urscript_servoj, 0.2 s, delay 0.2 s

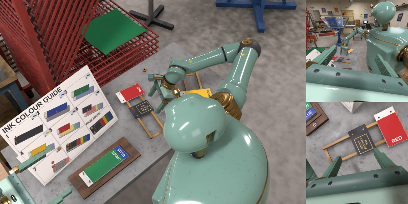R joints 62 95 -74 130 -110 52 -25, 381 -344 73, 34 33 -88, 71 -70 1, 90. L joints 73 60 -34 96 -50 106 -102, 387 228 439, -35 -93 -7, -90 36 -23, 110. Torso joints 313. Base. Camera 8 410 1201, 27 -53 -80, -89 -45 0
servoj([1.0752, 1.6605, -1.2929, 2.2723, -1.9230, 0.9048, -0.4277]) # right
rq_move(46) # right
servoj([1.2767, 1.0526, -0.5866, 1.6831, -0.8793, 1.8432, -1.7720]) # left
rq_move(0) # left
set_torso([0.313])
set_base([0.000, 0.000, 0.0000])

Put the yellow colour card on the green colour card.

servoj([1.1127, 1.9630, -1.4723, 2.2675, -1.6336, 0.7257, -0.7100]) # right
servoj([1.2831, 1.0521, -0.5850, 1.6838, -0.8784, 1.8426, -1.7657]) # left
set_torso([0.311])
